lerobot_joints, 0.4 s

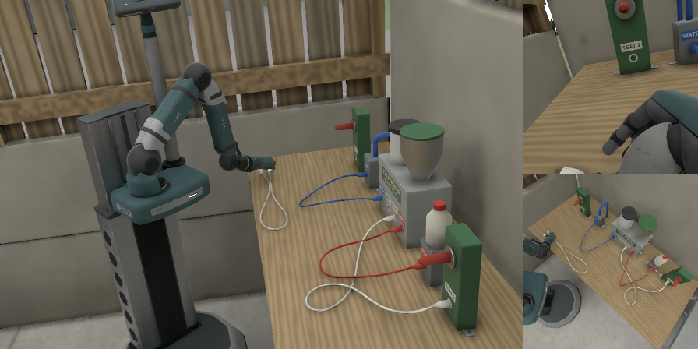R joints -89 43 130 -55 66, 29 544 873, -54 60 -59, 74 68 1, 13, tips 15 27 124, 15 67 125, 6 44 75. Torso joints 624. Base. Camera 1619 -731 1780, -71 56 -42, 65 75 -11
{"j1.pos": -89.4, "j2.pos": 42.8, "j3.pos": 130.4, "j4.pos": -55.4, "j5.pos": 66.1, "grip.pos": 14, "thumb_x.pos": 15.4, "thumb_y.pos": 27.2, "thumb_z.pos": 124.2, "index_x.pos": 15.3, "index_y.pos": 66.9, "index_z.pos": 125.0, "middle_x.pos": 6.4, "middle_y.pos": 43.8, "middle_z.pos": 74.8, "t1.pos": 624.3, "forward.pos": 0.0, "left.pos": 0.0, "turn_left.pos": 0.0}

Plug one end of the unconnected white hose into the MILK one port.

{"j1.pos": -91.3, "j2.pos": 46.7, "j3.pos": 123.9, "j4.pos": -52.7, "j5.pos": 66.7, "grip.pos": 14, "thumb_x.pos": 15.3, "thumb_y.pos": 27.2, "thumb_z.pos": 124.2, "index_x.pos": 15.1, "index_y.pos": 66.9, "index_z.pos": 124.9, "middle_x.pos": 6.5, "middle_y.pos": 43.7, "middle_z.pos": 75.5, "t1.pos": 624.3, "forward.pos": 0.0, "left.pos": 0.0, "turn_left.pos": 0.0}
